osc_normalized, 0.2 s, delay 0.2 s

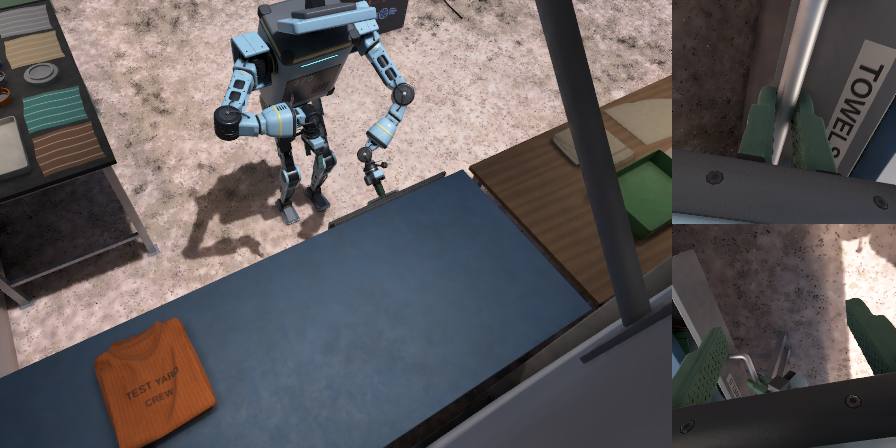R 415 -170 933, 18 0 -98, -98 0 -18, 90. L 592 95 712, 85 0 -53, 53 0 85, 14. Base. Camera 1493 -809 2323, -45 33 -83, 51 86 6

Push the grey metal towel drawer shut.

[0.000, 0.000, 0.000, 0.000, 0.000, 0.000, -0.63, 0.089, -0.008, -0.003, 0.000, 0.000, 0.000, 1.00, 0.000, 0.000, 0.000]
